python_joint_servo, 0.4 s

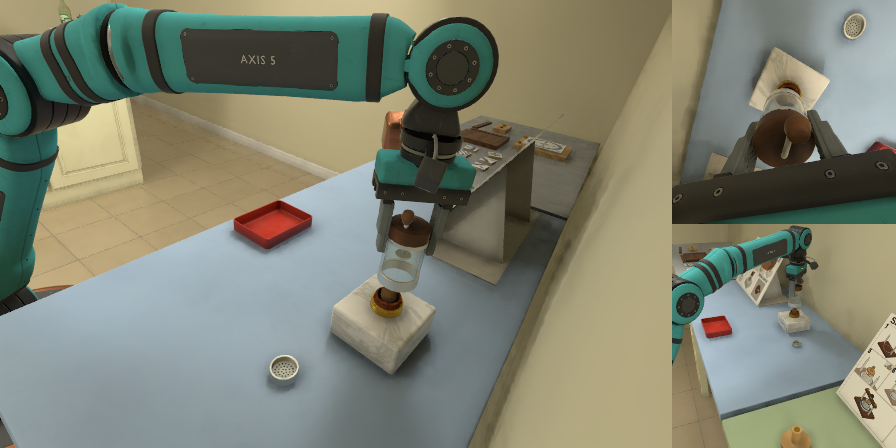R joints -41 25 60 0 95 -103, 694 549 166, 0 0 -100, -58 -81 0, 55. Camera 942 210 423, -65 56 -51, 60 79 10
arm.servo_j([-0.715, 0.437, 1.042, 0.000, 1.658, -1.804])
arm.gripper.move(0.055)

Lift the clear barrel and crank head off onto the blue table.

arm.servo_j([-0.794, 0.570, 0.895, -0.001, 1.673, -1.725])
arm.gripper.move(0.045)
